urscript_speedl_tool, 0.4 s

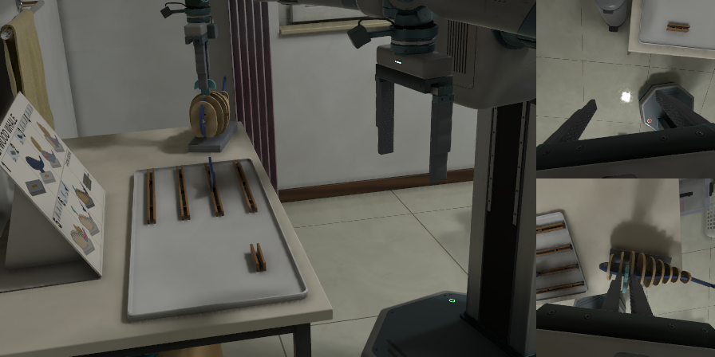R -194 435 1836, 1 100 0, 17 0 99, 16. L 199 368 996, 0 100 0, -39 0 92, 128. Base. Camera 1353, -2 36 93, 100 5 0

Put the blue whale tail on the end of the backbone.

speedl(in_tool([-0.028, -0.094, -0.088, 0.00, 0.00, 0.38]), a=5) # right
rq_move(222) # right
speedl(in_tool([0.000, 0.000, 0.000, 0.00, 0.00, 0.00]), a=5) # left
rq_move(0) # left
set_base([0.000, 0.000, 0.000])
